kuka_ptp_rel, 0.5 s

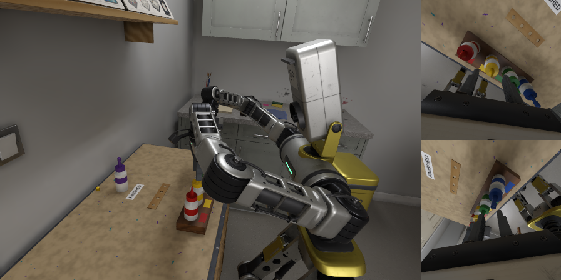R joints 112 61 -86 110 -55 85 -71, 382 -175 1072, 0 46 -89, -82 -51 -27, 27. L joints 110 9 -86 86 -70 98 -88, 404 -23 1048, 0 0 -100, 24 -97 0, 51. Torso joints 350. Base. Camera 362 685 1481, 1 -91 -40, -100 -4 6

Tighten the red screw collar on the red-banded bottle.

R: PTP_REL {A1 1.49, A2 -4.20, A3 3.80, A4 5.19, A5 -7.23, A6 -1.98, A7 -15.56}
L: PTP_REL {A1 7.22, A2 2.64, A3 -6.20, A4 0.07, A5 6.93, A6 -2.85, A7 53.90}
SET_torso({t1 -1.1})
